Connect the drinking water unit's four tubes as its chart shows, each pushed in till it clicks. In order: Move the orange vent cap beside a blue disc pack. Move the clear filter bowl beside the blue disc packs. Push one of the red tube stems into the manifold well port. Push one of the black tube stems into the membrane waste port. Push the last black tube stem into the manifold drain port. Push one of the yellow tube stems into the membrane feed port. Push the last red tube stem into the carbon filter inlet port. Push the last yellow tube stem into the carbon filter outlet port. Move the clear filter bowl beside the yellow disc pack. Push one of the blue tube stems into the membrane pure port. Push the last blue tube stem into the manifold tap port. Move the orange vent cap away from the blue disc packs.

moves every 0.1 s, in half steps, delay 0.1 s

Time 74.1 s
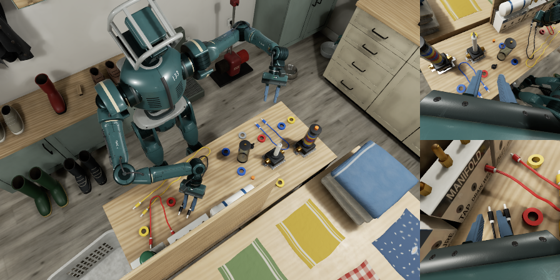C560 R471808333479575437405500531029e412747351 L569752445487577437402500520035e539729542

R499528494502498498500e504498500
R498526498
R500522500
R500520500
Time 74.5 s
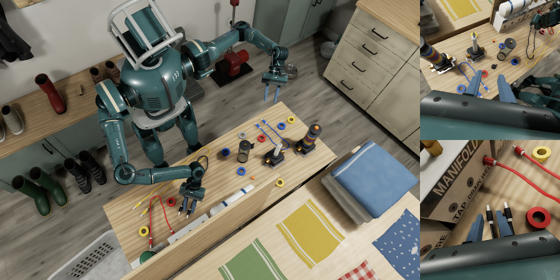C560 R470814332480576438405500530029e412748351 L569752445487577437402500520035e539729542

R500514500
R502508500
hold
hold
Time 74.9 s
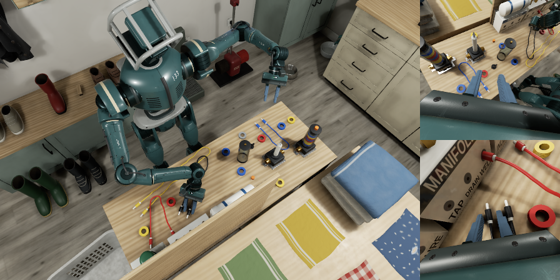C560 R470816332480575437405500530029e412749351 L569752445487577437402500520035e539729542

hold
R500502500500500500471
hold
hold
hold
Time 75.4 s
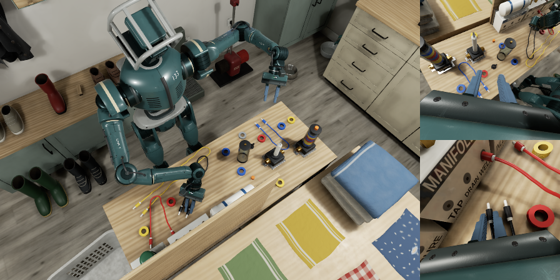C560 R470816332480575437405500530014e412749351 L569752445487577437402500520035e539729542

hold
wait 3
R502494500
R504478502500498498500
R507456505500494500500e499468488
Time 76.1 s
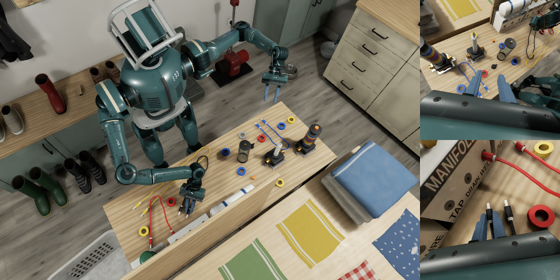C560 R471814332481575437404500530014e412748351 L569752445487577437402500520035e539729542

R511438511500492500500e507448485
R522434518500488500500e511450489
R533440525500480500500
R541458530500474502500
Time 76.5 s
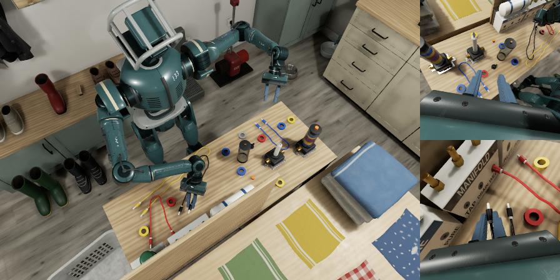C560 R474802335486575436402501522014e413739349 L569752445487577437402500520035e539729542

R552476533500470502500
R558490536500466500500
R558496536500464500500
R558498538500462500500
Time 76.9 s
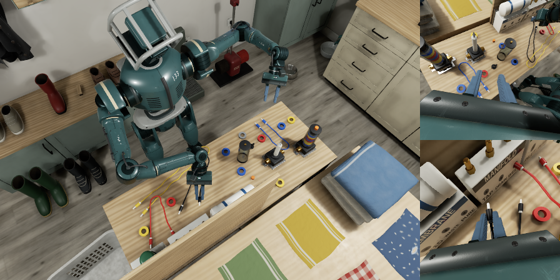C560 R487797344503575434400500494014e419736350 L569752445487577437402500520035e539729542

R558498538500462500500
R558500534500464500500
R557506528500464500500
R554514521500464498500
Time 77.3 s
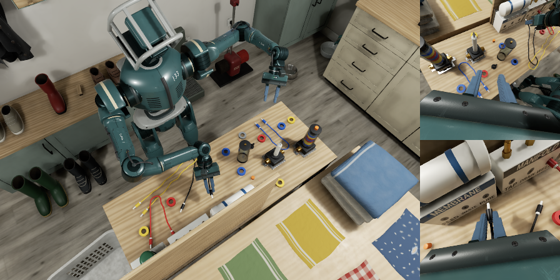C560 R500797351521575438406500467014e424735352 L569752445487577437402500520035e539729542

R550522515500466498500e513502507
R543526508500472500500e513502507
R534528500500478500500
R522528498500486500500
